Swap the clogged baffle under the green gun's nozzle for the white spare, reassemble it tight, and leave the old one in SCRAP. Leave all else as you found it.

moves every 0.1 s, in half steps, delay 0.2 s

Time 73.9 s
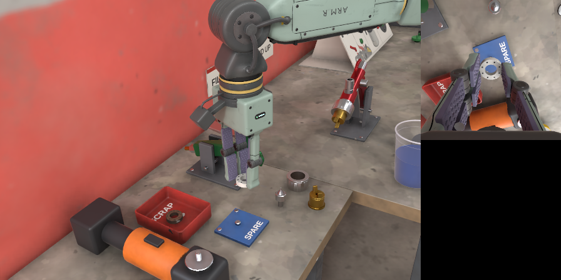C530 R508588394500600500555500417028e597534412

R509436578
R510458591
R509476592
R508494580
R507506565
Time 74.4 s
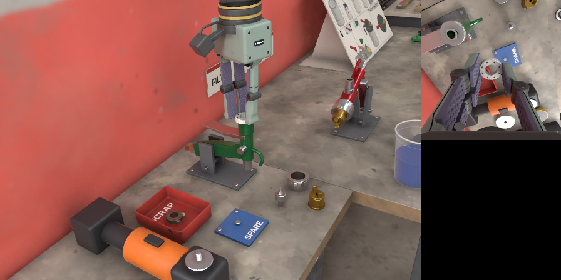C530 R511570414500600499555499417028e598531411

R505516538
R503522518
R501516505
hold
hold
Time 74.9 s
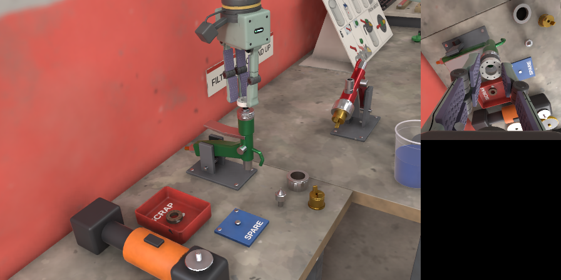C530 R512573424500600500555500417028e599533412

R498500499
R498502499
R500506500
R500506500
R500506500
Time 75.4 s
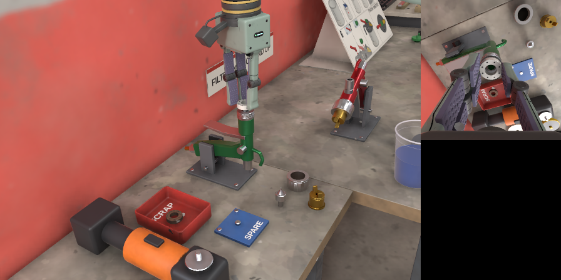C530 R512574424500600500555500417028e599533412

R500504500
R500504500
R500504500
R500504500
hold
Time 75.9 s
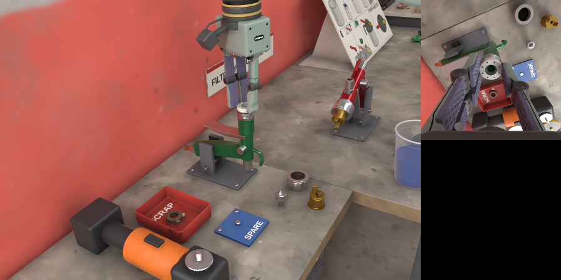C530 R512575424500600500555500417028e599534413

R500502500
hold
hold
R500502500500500500516
hold
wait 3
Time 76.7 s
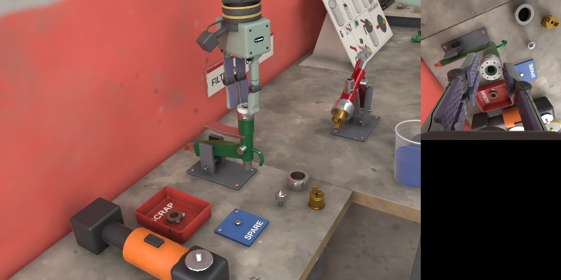C530 R512576424500600500555500417044e599534413

hold
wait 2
R501482498500492500500
R504464493500482500500
R513464475500454500500
R528482454500424500489
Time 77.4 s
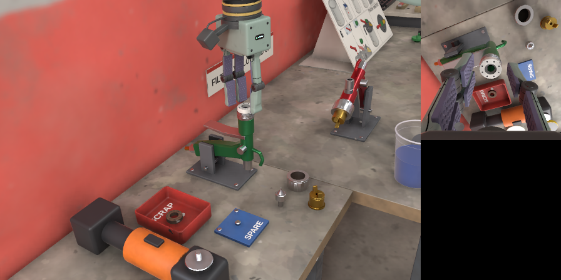C530 R512572423500600500560500420044e599533412

R541506433500410500500
R549528424500408500500
R544556428498408499500
R534582444498406499500e535544519
R521600466498406499500e526540516
